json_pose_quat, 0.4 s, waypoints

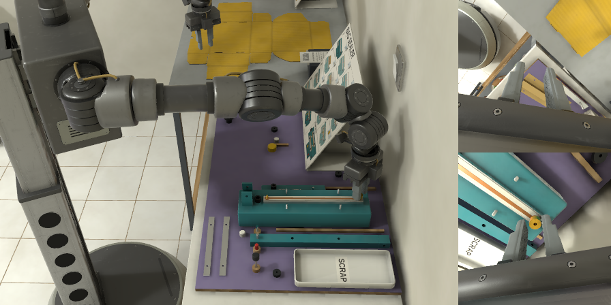R 683 -436 907, 0 0 -100, 88 47 0, 22. L 510 340 985, 0 0 -100, 99 11 0, 28. Base. Camera 60 -1338 1973, 22 73 -65, 94 -33 -6
{"right": {"position": [0.683, -0.436, 0.907], "rotation": [0.001, 0.514, 0.858, 0.000], "gripper": 0.022}, "left": {"position": [0.510, 0.340, 0.985], "rotation": [0.000, 0.666, 0.746, 0.001], "gripper": 0.028}, "base": [0.000, 0.000, 0.000]}

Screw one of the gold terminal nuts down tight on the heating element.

{"right": {"position": [0.683, -0.436, 0.899], "rotation": [0.001, 0.508, 0.861, 0.000], "gripper": 0.000}, "left": {"rotation": [0.003, 0.661, 0.750, -0.001]}, "base": [0.000, 0.000, -0.001]}
